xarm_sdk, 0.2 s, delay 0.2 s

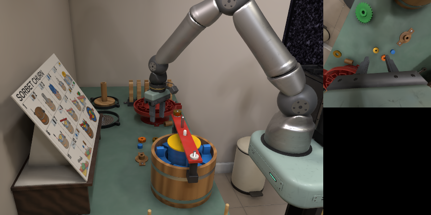R 453 -272 127, 0 0 -100, 74 67 0, 48. Base. Camera 596 734 632, -14 -90 -41, -99 14 3
arm.set_servo_cartesian([452.6, -272.0, 126.8, -179.9, -0.2, 131.9])
arm.set_gripper_position(368)
base.move(0.0, 0.0, 0.0)

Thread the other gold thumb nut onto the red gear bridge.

arm.set_servo_cartesian([456.8, -283.0, 68.9, -179.9, 0.0, 149.5])
base.move(0.0, 0.2, 0.0)
